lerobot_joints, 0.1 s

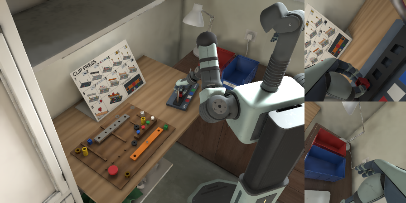R joints 171 67 44 118 79 -12 -45, 428 -350 317, 0 0 -100, 100 0 0, 81, tips 13 -10 103, 18 89 104, 3 90 105, -11 90 102. L joints 125 -10 26 106 52 -6 55, 488 167 59, -8 8 -99, -68 -73 0, 13, tips 12 -27 104, 20 -52 105, 5 -52 105, -8 -36 47. Torso joints 755. Base. Camera -575 667 1091, 69 -21 -69, -30 -95 0
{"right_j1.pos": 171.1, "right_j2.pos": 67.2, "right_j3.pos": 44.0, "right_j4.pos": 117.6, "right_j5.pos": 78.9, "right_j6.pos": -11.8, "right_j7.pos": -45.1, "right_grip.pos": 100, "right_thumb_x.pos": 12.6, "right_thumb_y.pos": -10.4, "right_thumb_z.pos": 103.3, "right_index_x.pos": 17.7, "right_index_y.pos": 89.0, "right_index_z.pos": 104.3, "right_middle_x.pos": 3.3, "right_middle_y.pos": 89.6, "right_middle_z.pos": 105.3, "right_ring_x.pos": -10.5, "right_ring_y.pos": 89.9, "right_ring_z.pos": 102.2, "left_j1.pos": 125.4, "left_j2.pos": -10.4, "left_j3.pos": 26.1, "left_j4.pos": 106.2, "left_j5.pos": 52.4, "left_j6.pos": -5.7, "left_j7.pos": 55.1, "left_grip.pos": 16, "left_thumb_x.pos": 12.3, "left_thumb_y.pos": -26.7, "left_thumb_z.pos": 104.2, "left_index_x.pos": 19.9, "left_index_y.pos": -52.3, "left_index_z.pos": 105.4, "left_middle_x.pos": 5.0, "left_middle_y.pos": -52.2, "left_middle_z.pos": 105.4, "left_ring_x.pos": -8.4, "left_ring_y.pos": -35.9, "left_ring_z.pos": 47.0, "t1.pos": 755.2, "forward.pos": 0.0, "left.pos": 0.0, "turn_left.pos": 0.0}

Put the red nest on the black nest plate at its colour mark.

{"right_j1.pos": 171.1, "right_j2.pos": 67.2, "right_j3.pos": 43.9, "right_j4.pos": 117.6, "right_j5.pos": 79.0, "right_j6.pos": -11.8, "right_j7.pos": -45.2, "right_grip.pos": 100, "right_thumb_x.pos": 12.5, "right_thumb_y.pos": -10.3, "right_thumb_z.pos": 103.3, "right_index_x.pos": 17.8, "right_index_y.pos": 89.0, "right_index_z.pos": 104.3, "right_middle_x.pos": 3.3, "right_middle_y.pos": 89.6, "right_middle_z.pos": 105.3, "right_ring_x.pos": -10.6, "right_ring_y.pos": 89.9, "right_ring_z.pos": 102.2, "left_j1.pos": 125.4, "left_j2.pos": -10.5, "left_j3.pos": 26.1, "left_j4.pos": 106.3, "left_j5.pos": 52.4, "left_j6.pos": -5.5, "left_j7.pos": 55.2, "left_grip.pos": 0, "left_thumb_x.pos": 13.1, "left_thumb_y.pos": -41.6, "left_thumb_z.pos": 99.2, "left_index_x.pos": 18.7, "left_index_y.pos": -43.7, "left_index_z.pos": 102.6, "left_middle_x.pos": 4.4, "left_middle_y.pos": -43.2, "left_middle_z.pos": 101.4, "left_ring_x.pos": -8.3, "left_ring_y.pos": -35.9, "left_ring_z.pos": 47.0, "t1.pos": 755.2, "forward.pos": 0.1, "left.pos": 0.0, "turn_left.pos": 0.0}
